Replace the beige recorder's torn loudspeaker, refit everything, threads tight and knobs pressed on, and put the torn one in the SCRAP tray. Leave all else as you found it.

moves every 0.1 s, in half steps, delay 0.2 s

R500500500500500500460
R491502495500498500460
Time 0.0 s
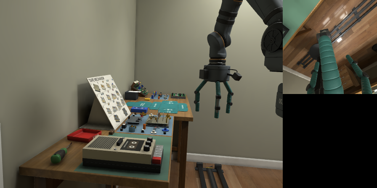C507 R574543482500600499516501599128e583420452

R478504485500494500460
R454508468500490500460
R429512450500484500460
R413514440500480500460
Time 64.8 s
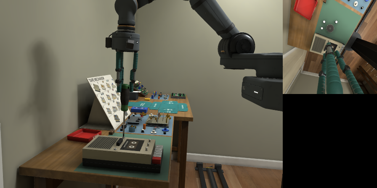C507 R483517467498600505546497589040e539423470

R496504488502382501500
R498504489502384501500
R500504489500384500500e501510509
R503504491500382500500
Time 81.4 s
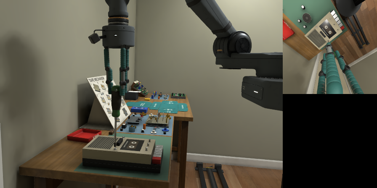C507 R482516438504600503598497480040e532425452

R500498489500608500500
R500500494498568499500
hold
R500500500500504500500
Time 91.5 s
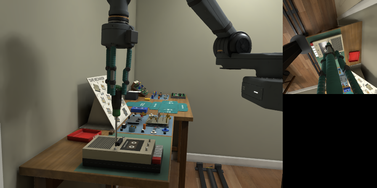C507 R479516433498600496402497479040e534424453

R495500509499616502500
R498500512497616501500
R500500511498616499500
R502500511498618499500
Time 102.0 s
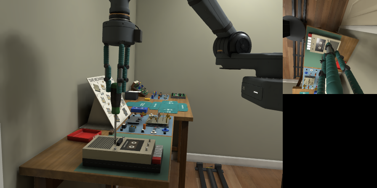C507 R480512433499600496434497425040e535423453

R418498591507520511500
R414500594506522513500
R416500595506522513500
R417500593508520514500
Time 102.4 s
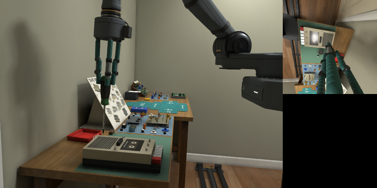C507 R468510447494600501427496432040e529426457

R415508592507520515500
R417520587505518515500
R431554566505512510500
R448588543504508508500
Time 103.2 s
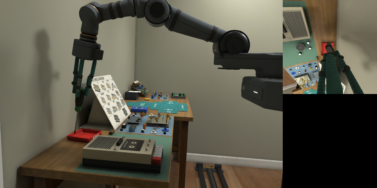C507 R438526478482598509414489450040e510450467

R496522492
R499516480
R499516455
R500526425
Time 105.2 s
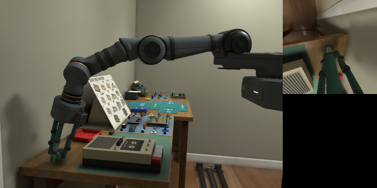C507 R429573440472596509416480450039e504483443

R499506502498506499500
R499510502494510498500
R502510501
hold
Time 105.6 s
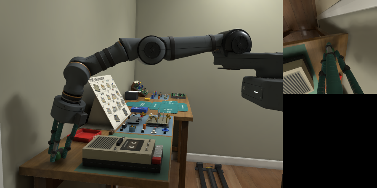C507 R429573440472596509415480451039e504484443

hold
R501500498500502500510
hold
R500500500
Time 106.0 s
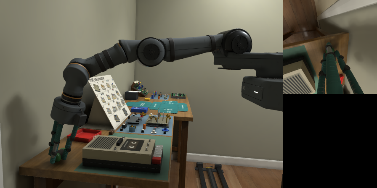C507 R429574440473596508413480454039e504485443

hold
hold
hold
R505482498
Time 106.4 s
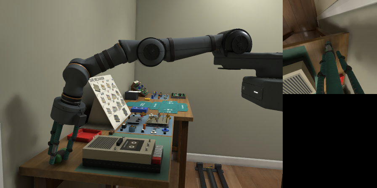C507 R429574440473596508413480455050e504485443

R514458497498500499500
R530432498496510499500
R549418501492524497496
R574434506483552494500
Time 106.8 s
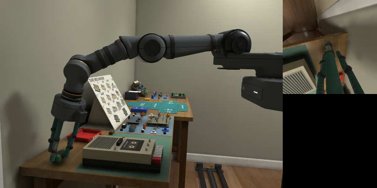C507 R430570440473596508413480455050e505480444

R594464517476578489500
R601484522474590488500
R601490522477594487500
R601492522480596486500e544472536
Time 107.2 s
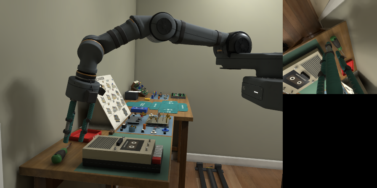C507 R445556441479598506402479492046e514463451

R599492521482594485500
R599494521487594484500
R592496521489588483500
R571496515492568486500
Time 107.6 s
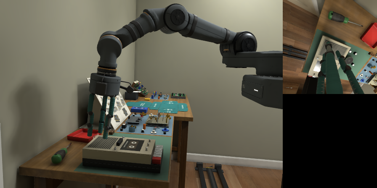C507 R467554446490599503421490560046e525454459

R547498511495546490500
R524500505498524493500
hold
hold
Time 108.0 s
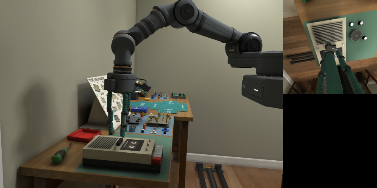C507 R482553449499600500461500592046e532449463

R500500500
hold
hold
hold
R497516501
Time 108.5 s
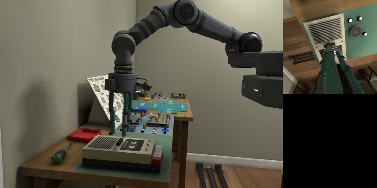C507 R483553449500600500464500593046e532449463

R497530503
R497536503
R499534502
R499520502
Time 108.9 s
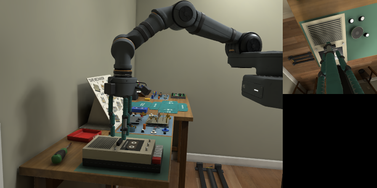C507 R483557450500600500464500593046e531451463

hold
R500500500
R500500500500500500467
hold
R500500500
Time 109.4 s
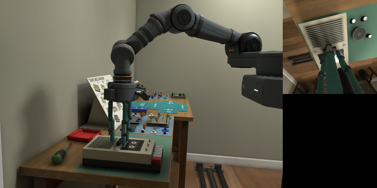C507 R483561450500600500464500593046e530454463

hold
hold
hold
hold
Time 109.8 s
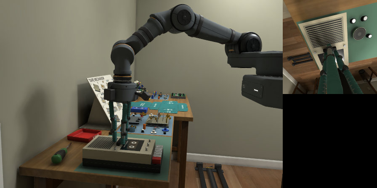C507 R483561450500600500464500593026e530454463

hold
hold
hold
R500496500
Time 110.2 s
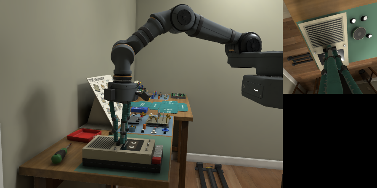C507 R483561450500600500464500593020e530454463

R500492500500500500490
R500488500
R500488500
hold
R500496500
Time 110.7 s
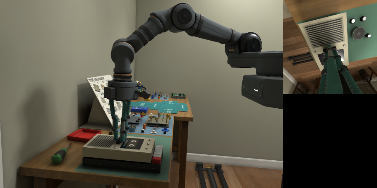C507 R483559450500600500464500593020e530453463

R500498500
hold
hold
R500482500
R503460503500498500500
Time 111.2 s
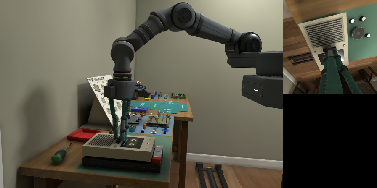C507 R483558450500600500464500593020e530453463

R512436515500486500500
R524426532500470500500
R544448559500444500500
R561482584501422498500
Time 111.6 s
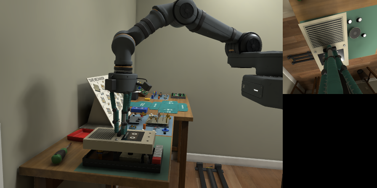C507 R484551451500600500460500592020e533447464

R568498593501412498500
R567500595501410498500
R568500593503410499500e555476554
R568500593503410499500e553482552
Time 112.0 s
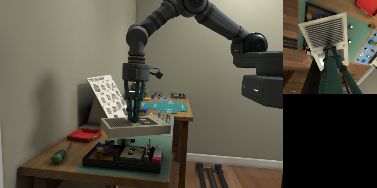C507 R496544467500600499418500558020e544436475

R567508591503412499500
R562524587501418498500
R542560560501442498500
R521590531501470498500
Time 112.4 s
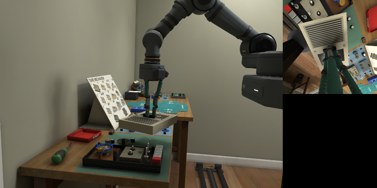C507 R511545488499600500400499493020e555432486

R507590509503488499500
R500572500502496501500
R501546498
R500524500
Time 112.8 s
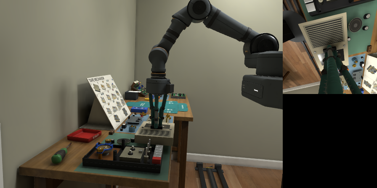C507 R517561496501600499406501465020e552440492

R500508500
R500502500
hold
hold
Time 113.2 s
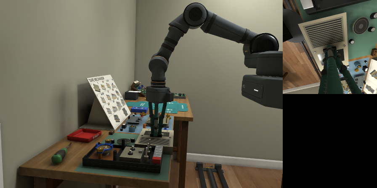C507 R517568496501600500407500464020e550445492

R500502500500500500520
hold
hold
hold
hold
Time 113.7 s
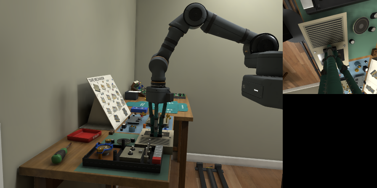C507 R517568496501600500407500464027e550445492

hold
hold
hold
R498478499499504502500e515490501
R495460496499514502492
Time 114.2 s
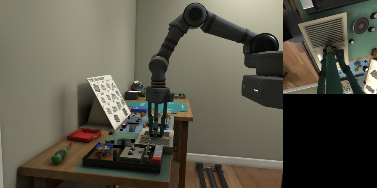C507 R517568496501600500407500464040e550445492

R485468488500546500500
R473486480501578498500
R464496476499594497500
R464498476498598499500
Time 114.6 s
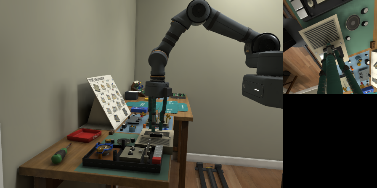C507 R515562494500600500401500488032e552442491

R468496478499600502500e488514487
R468496478499600502500e492516486
R467498475500598500500e487516484
R465498474498598499500
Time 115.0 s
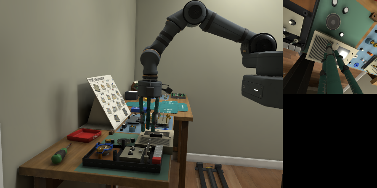C507 R507561489500600500419500559032e548444488

R464496476499600502500
R466498477499600502500
R466498477500600500500
R467498475498600499500e483518487
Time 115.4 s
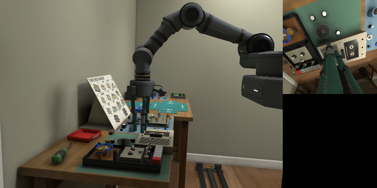C507 R500561484500600500482500598032e544447485

R465498474499598502500
R467496475499598502500
R466496477499600502500
R466498477500600500500
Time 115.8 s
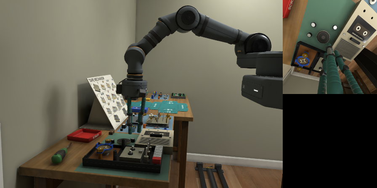C507 R492560479500600500554500584032e540451481

R466498477498598499500
R466498477499598502500
R466496477499600502500
R465496474500600500500
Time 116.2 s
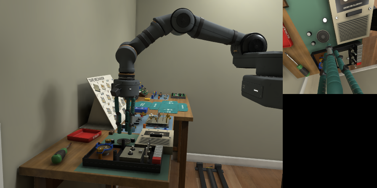C507 R484560474501600500597499523032e534454478

R466498477500600500500e484532486
R464498476499598502500
R468498478499596502500
R470498476500592500500
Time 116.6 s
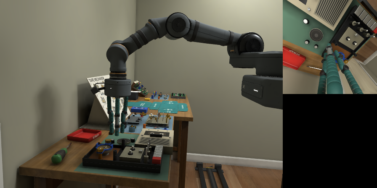C507 R477559469501600500586499450032e529459475

R475498482500572500500
R483500489500548500500
R493500495499526502500
hold
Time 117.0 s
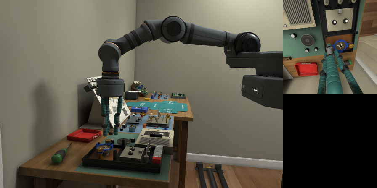C507 R470559464501600500542500409032e525463471

R499498502
hold
hold
hold
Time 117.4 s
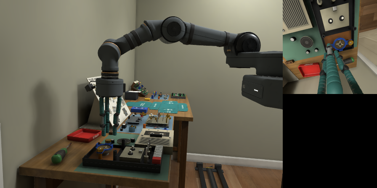C507 R470559464500600500536500407032e524463471

R501514498
R501528498
R499532497
R498530499
R500518500
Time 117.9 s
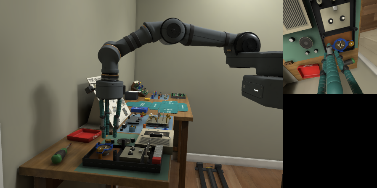C507 R470562464500600500536500407032e524465471

hold
R500498500500500500500
R500500500500500500480
hold
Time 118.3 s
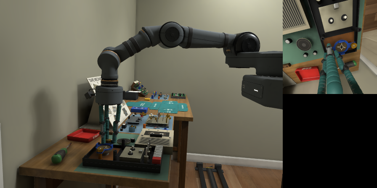C507 R470566463500600500536500407032e523468471

hold
hold
hold
hold
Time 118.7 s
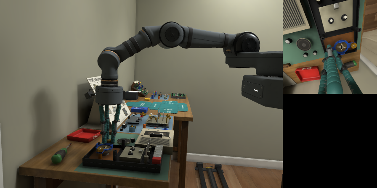C507 R470566463500600500536500407021e523468471

hold
hold
R500498500500450500500
R500498500502400501490e494498498
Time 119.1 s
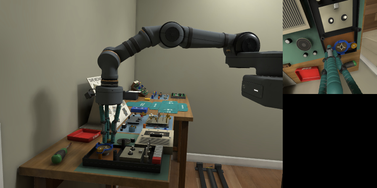C507 R470566463500600500536500407020e523468470

R500498500502384501500
R500498500502384501500
R500498500502384501500
R500498500502384501500
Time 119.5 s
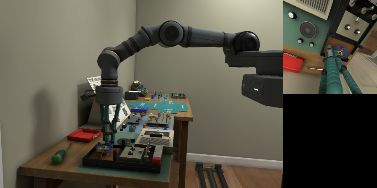C507 R470566463500600500588500452020e523467470

R500498500502382501500e499496497
R500498500502382501500
R500498500502384501500
R500498500502384501500
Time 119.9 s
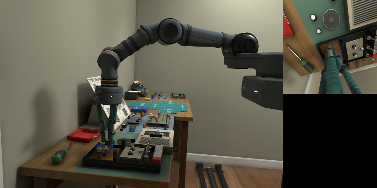C507 R470566463500600500592500538020e522465470

R500498500502382501500
R500498500502382501500
R500498500503384499500e497498501
R500498500503384499500
